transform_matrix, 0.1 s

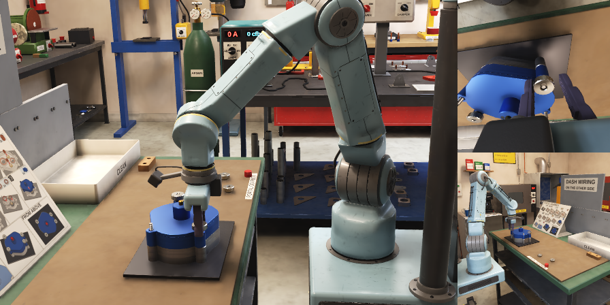R 402 210 100, 1 0 -100, -8 100 0, 37. Base. Camera 203 1221 563, 13 -95 -30, -99 -13 -3
matrix: -0.997 -0.079 0.007 0.402 -0.079 0.997 0.004 0.210 -0.008 0.004 -1.000 0.100; gripper: 0.037
base: 0.000 0.000 0.000

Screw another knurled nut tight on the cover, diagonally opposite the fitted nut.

matrix: -0.997 -0.081 0.006 0.402 -0.081 0.997 0.003 0.210 -0.006 0.003 -1.000 0.104
